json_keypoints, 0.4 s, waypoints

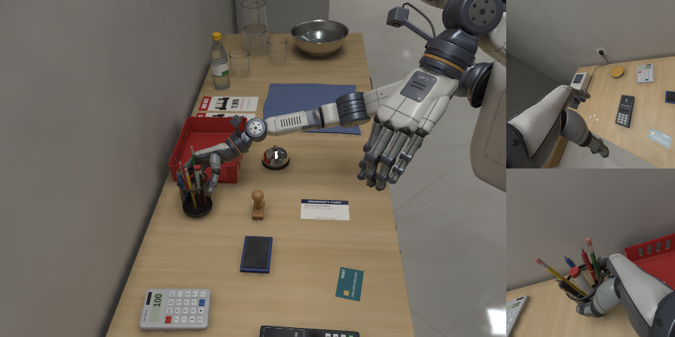R 587 -559 79, 76 40 -52, 46 -89 -2, 72, tips 15 6 125, 21 92 126, 4 94 125, -12 90 121, -27 90 109. L 531 -22 447, 0 0 -100, -100 0 0, 96, tips 15 12 123, 21 -106 124, 4 -106 125, -13 -107 122, -28 -104 102. Camera 1027 299 888, -46 -63 -63, -78 63 -5
{"right": {"points": [495.9, -606.7, 141.4, 565.6, -518.0, 79.6, 607.6, -600.2, 78.1], "thumb": [14.6, 5.8, 125.2], "index": [21.1, 92.4, 125.9], "middle": [4.0, 93.8, 125.4], "ring": [-12.5, 90.3, 121.5], "little": [-27.2, 89.7, 109.0]}, "left": {"points": [531.4, -22.4, 567.5, 473.4, -22.4, 447.5, 589.4, -22.3, 447.5], "thumb": [15.0, 12.0, 123.1], "index": [21.1, -105.6, 124.2], "middle": [4.0, -106.2, 125.3], "ring": [-12.5, -106.9, 121.5], "little": [-28.1, -104.4, 102.2]}}

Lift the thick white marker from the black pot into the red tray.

{"right": {"points": [493.3, -591.2, 161.9, 566.7, -509.5, 99.8, 602.2, -579.1, 99.3], "thumb": [15.9, 29.2, 123.4], "index": [21.0, 77.9, 126.7], "middle": [4.0, 85.4, 125.3], "ring": [-12.4, 88.3, 121.5], "little": [-27.2, 89.7, 109.3]}, "left": {"points": [531.1, -22.1, 567.6, 473.0, -22.2, 447.6, 589.0, -22.1, 447.6]}}
